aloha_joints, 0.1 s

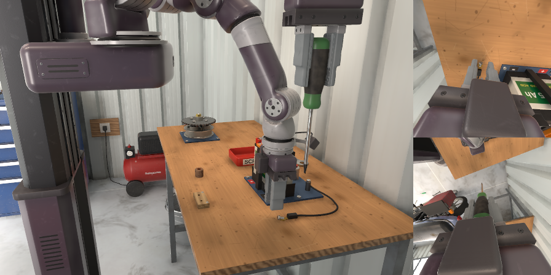R joints 30 -3 41 106 0 36 -112, 326 -344 345, 0 0 -100, 99 -15 0, 30. L joints -53 85 2 63 0 30 -132, 350 -201 52, 0 0 -100, 9 100 0, 23. Torso joints 883. Base. Camera 63 -733 395, 23 92 -31, 97 -24 -1
[-0.930, 1.489, 0.029, 1.097, 0.005, 0.527, -2.308, 0.25, 0.524, -0.048, 0.714, 1.845, 0.002, 0.629, -1.948, 0.32, 0.883, 0.000, 0.000, 0.000]

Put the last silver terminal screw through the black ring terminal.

[-0.929, 1.527, 0.021, 1.057, 0.006, 0.539, -2.300, 0.21, 0.524, -0.048, 0.713, 1.844, 0.002, 0.631, -1.948, 0.00, 0.883, 0.000, 0.000, 0.000]
